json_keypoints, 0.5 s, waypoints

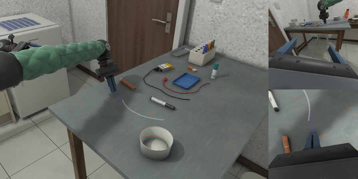R 946 -556 36, -10 -49 -87, -98 20 0, 3. L 870 49 64, 40 -91 -7, -86 -35 -36, 110. Camera 293 -1208 636, 66 52 -54, 64 -77 4
{"right": {"points": [957.9, -497.8, 140.3, 957.4, -558.4, 36.1, 934.9, -553.9, 36.1]}, "left": {"points": [822.0, 158.4, 73.0, 814.2, 26.0, 40.6, 926.3, 71.6, 87.9]}}

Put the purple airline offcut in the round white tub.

{"right": {"points": [890.5, -659.6, 212.8, 885.5, -715.6, 106.3, 866.2, -710.2, 106.2]}, "left": {"points": [821.4, 158.6, 73.2, 813.6, 26.2, 41.0, 925.7, 71.9, 88.4]}}
